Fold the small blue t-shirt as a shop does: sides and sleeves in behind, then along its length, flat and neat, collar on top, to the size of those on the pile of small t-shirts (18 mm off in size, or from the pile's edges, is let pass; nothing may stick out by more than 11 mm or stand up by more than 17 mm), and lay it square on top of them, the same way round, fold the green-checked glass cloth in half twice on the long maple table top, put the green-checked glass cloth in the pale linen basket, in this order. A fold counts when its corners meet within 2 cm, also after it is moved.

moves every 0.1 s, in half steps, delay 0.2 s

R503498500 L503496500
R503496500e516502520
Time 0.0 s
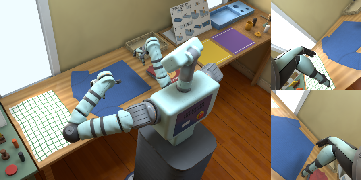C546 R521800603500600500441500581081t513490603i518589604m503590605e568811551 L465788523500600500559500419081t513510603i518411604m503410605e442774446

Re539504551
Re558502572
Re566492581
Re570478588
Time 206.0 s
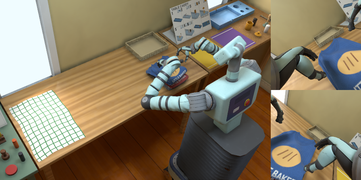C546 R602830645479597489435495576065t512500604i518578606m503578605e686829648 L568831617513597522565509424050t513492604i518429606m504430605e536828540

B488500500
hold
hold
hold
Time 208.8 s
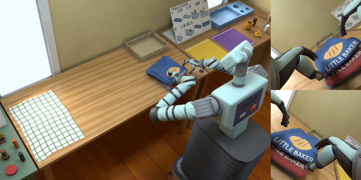C546 R610843631463592510439468572062t512502605i518576606m503577605e704843629 L584843607492590542560538430051t513492604i518429606m504429605e550840526

R502518496508500506500 L506516497507500507500
R502518496507500505500 L503516497507500507500
R503518497506500503500 L503518497505500506500
R503520497503500503500 L503520497
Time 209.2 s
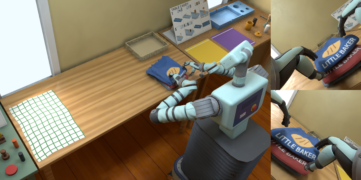C546 R610847631459590516440460570062t512502605i518576606m503577605e709846626 L585847607486587548558546433051t513492604i518429606m504429605e550842523

R501520499503500503500 L500520497504502502500e492494491
R500522497503500503500 L499520499506502503500e490492493
R500522497 L500522500503500503500e497498494
R500520500503500503500 L501522499503500503500e502500496
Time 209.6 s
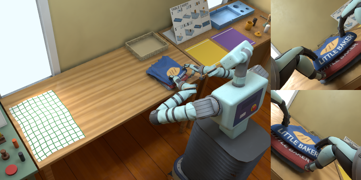C546 R611852631457588519441457569062t512502605i518576606m503577605e712848623 L585852607484585551556550434051t513492604i518429606m504429605e550842521

R501518499 L501518499e499500496
R501514499 L500514497501500501500e500502497
R500510500501500501500 L501510499501500501500e500500497
R499506499m500499500 L500506500
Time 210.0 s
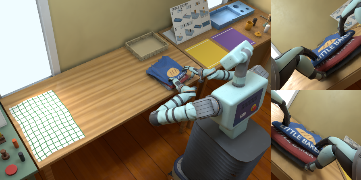C546 R611857631456587520442455568062t512502605i518576606m503577605e714849622 L585857607483584552555552435051t513492604i518429606m504429605e549842520

R500502497
L500500497
Lm500501500
Ri500500499m500498500
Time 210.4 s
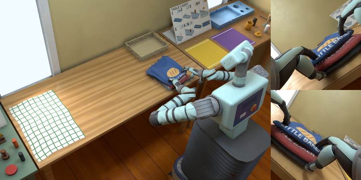C546 R610858631455587520442454568063t512502605i518577606m503578605e715849621 L585858607482583553555553435051t513492604i518429605m504428605e549842519

Rt500498499 Lt500498500
Rt500502500i500496500m500495500 Lt500494500i500504500m500505500
R500498497t500503499i500493500
R502496496t500505500m500495500 L500496497t500495500i500505500
Rt500504500i500495500m500495500 Lt500501500i500505500m500505500
R502496496t500499500m500495500 L502496496i500505500
